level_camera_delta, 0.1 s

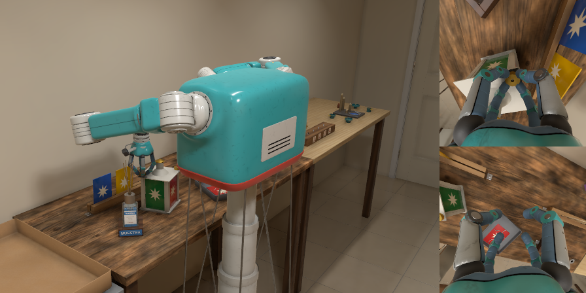R -91 562 1867, -26 95 17, 85 14 50, 50, tips 0 -32 123, 32 0 123, 0 32 123, -32 0 122. L -270 675 1594, 0 100 1, -97 0 -25, 19, tips 0 16 122, 16 0 122, 0 -17 122, -16 0 122. Base. Camera 829, 1 33 94, 100 -3 0

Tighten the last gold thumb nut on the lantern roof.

R500500500500500500501t500500500i501500500m500500500r500500500 L500499499500559500485t500489494i482500490m500518491r517500491 B500500500
